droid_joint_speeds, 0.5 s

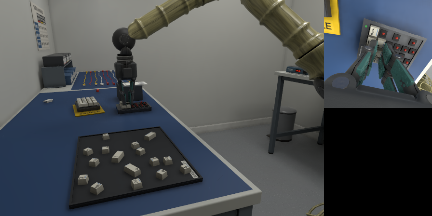R joints 142 23 13 88 -31 -60 85, 818 -342 911, 0 0 -100, -95 -32 0, 15. Torso joints 444. Camera 652 521 1129, 3 -96 -28, -100 -3 -1

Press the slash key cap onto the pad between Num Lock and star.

[0.00, 0.00, 0.00, 0.00, 0.00, 0.00, 0.00, 0.74, 0.000]
